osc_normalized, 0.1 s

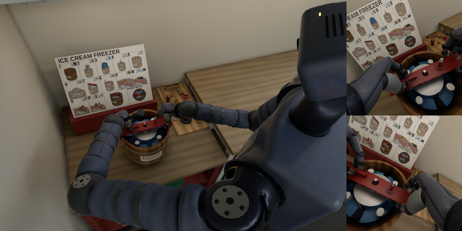R 513 -107 209, 13 19 -97, 86 -51 2, 25, tips 16 17 124, 15 70 125, 6 45 63, -10 43 56, -22 42 51. L 592 27 224, -15 -25 -96, -86 51 1, 5, tips 15 -37 124, 24 -56 126, 6 -56 125, -10 -43 56, -22 -42 51. Base. Camera 105 395 1063, 36 -51 -78, -77 -64 6

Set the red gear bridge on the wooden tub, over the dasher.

[0.000, 0.000, -0.019, 0.000, 0.000, 0.000, 0.79, 0.000, 0.000, 0.000, 0.000, 0.000, 0.000, 0.000, 0.000, 0.000, 0.000, 0.000, 0.000, 0.000, 0.000, 0.000, -0.004, 0.002, -0.024, 0.000, 0.000, 0.000, 1.00, 0.000, 0.000, 0.000, 0.000, 0.000, 0.000, 0.000, 0.000, 0.000, 0.000, 0.000, 0.000, 0.000, 0.000, 0.000, 0.000, 0.000, 0.000]
